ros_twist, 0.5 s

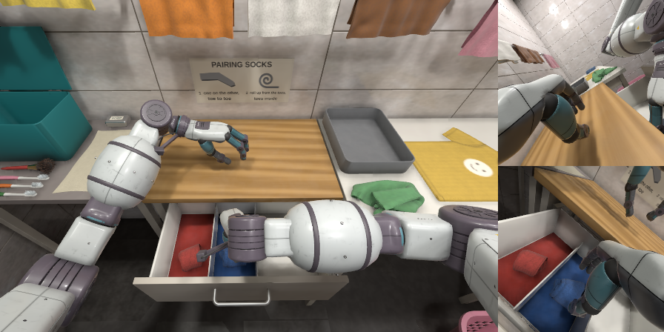R 495 48 745, -8 -1 -100, 97 23 -8, 80, tips 21 8 153, 30 108 155, 6 108 155. L 708 47 899, 0 -50 -86, 0 86 -50, 36, tips 21 -30 153, 30 -86 154, 6 -86 154. Base. Head 0 48. Camera 208 0 1409, 67 0 -74, 0 -100 0

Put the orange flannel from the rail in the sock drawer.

right_twist: {linear: {x: 0.000, y: -0.001, z: 0.033}, angular: {x: 0.00, y: -0.01, z: 0.00}}
right_gripper: {position: 0.080}
right_thumb: {thumb_x: 0.000, thumb_y: 0.000, thumb_z: 0.000}
right_index: {index_x: 0.000, index_y: 0.000, index_z: 0.000}
right_middle: {middle_x: 0.000, middle_y: 0.000, middle_z: 0.000}
left_twist: {linear: {x: 0.000, y: 0.000, z: 0.000}, angular: {x: 0.00, y: 0.00, z: 0.00}}
left_gripper: {position: 0.036}
left_thumb: {thumb_x: 0.000, thumb_y: 0.000, thumb_z: 0.000}
left_index: {index_x: 0.000, index_y: 0.000, index_z: 0.000}
left_middle: {middle_x: 0.000, middle_y: 0.000, middle_z: 0.000}
cmd_vel: {linear: {x: 0.000, y: 0.000}, angular: {z: 0.000}}
head: {pan: 0.00, tilt: 0.00}
